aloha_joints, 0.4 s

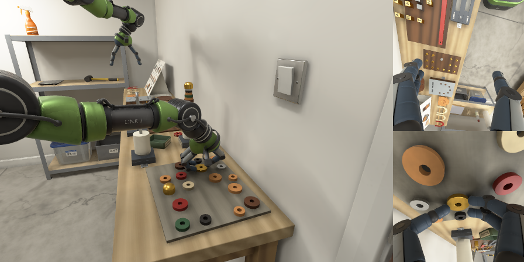R joints -14 19 64 -2 -39 -145, 647 -33 14, 6 37 -93, -98 21 2, 28, tips 0 -23 128, 12 24 130, -12 22 130. L joints 43 76 11 -29 -115 -48, 533 707 297, 0 0 -100, -100 0 0, 126, tips 0 75 145, 12 -74 147, -12 -74 147. Torso joints 779. Base. Camera 385 -601 383, 37 86 -36, 92 -40 0
[0.750, 1.318, 0.183, -0.502, -2.001, -0.845, 1.00, 0.000, 0.075, 0.145, 0.012, -0.074, 0.147, -0.012, -0.074, 0.147, -0.243, 0.335, 1.122, -0.027, -0.688, -2.534, 0.23, 0.000, -0.023, 0.128, 0.012, 0.024, 0.130, -0.012, 0.022, 0.130, 0.779, 0.000, 0.000, 0.000]

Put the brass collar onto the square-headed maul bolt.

[0.751, 1.325, 0.170, -0.500, -1.995, -0.842, 1.00, 0.000, 0.075, 0.145, 0.012, -0.074, 0.147, -0.012, -0.074, 0.147, -0.275, 0.280, 1.366, -0.030, -0.874, -2.520, 0.08, 0.000, -0.018, 0.127, 0.012, 0.017, 0.129, -0.012, 0.016, 0.129, 0.780, 0.000, 0.000, 0.000]
